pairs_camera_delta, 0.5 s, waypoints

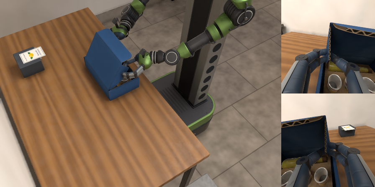R -202 -252 1397, -83 53 -17, -53 -65 54, 0, tips 0 -8 144, 12 8 144, -12 6 146. L -78 -94 1278, -83 54 -16, -55 -70 47, 0, tips 0 6 144, 12 -9 144, -12 -8 145. Base. Camera 1099, 1 -60 -80

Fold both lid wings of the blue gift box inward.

R: position x=+8 y=+6 z=+23 rotation rx=-8.5 ry=-11.7 rz=+3.6 thumb thumb_x=+0 thumb_y=+21 thumb_z=-12 index index_x=+0 index_y=-5 index_z=-2 middle middle_x=+0 middle_y=-26 middle_z=-15 | L: position x=+11 y=+11 z=+21 rotation rx=-7.1 ry=-7.5 rz=+10.6 thumb thumb_x=+0 thumb_y=-21 thumb_z=-12 index index_x=+0 index_y=+6 index_z=-2 middle middle_x=+0 middle_y=+23 middle_z=-12 | base forward=+0 left=+0 turn_left=+0.0
